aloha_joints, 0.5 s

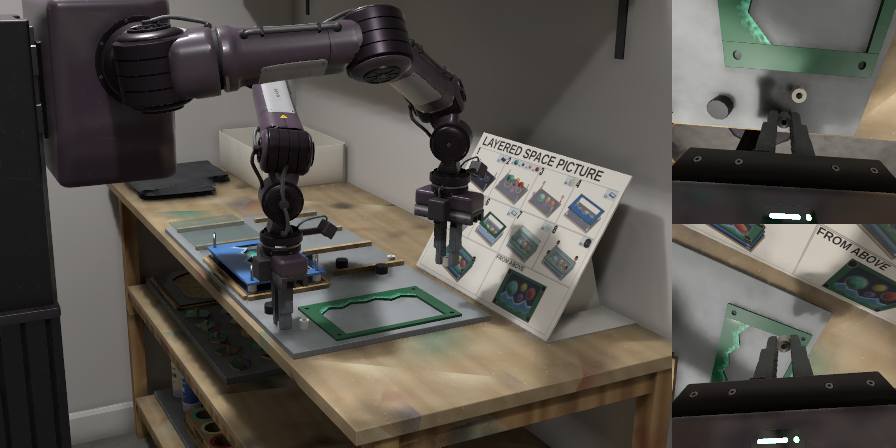R joints 97 15 -123 64 -64 19 -66, 594 -134 101, 0 0 -100, 47 -88 0, 15. L joints 84 -12 -115 93 -67 -7 15, 294 -108 28, 0 0 -100, 1 -100 0, 14. Torso joints 786. Base. Camera -222 -1423 609, 41 87 -28, 91 -42 0
[1.469, -0.211, -2.008, 1.616, -1.162, -0.118, 0.262, 0.13, 1.695, 0.256, -2.142, 1.121, -1.121, 0.334, -1.155, 0.13, 0.786, 0.000, 0.000, 0.000]

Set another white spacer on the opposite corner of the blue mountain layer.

[1.571, -0.078, -1.912, 1.826, -1.242, -0.085, 0.327, 0.00, 1.698, 0.256, -2.139, 1.127, -1.123, 0.332, -1.151, 0.00, 0.786, 0.000, 0.000, 0.000]
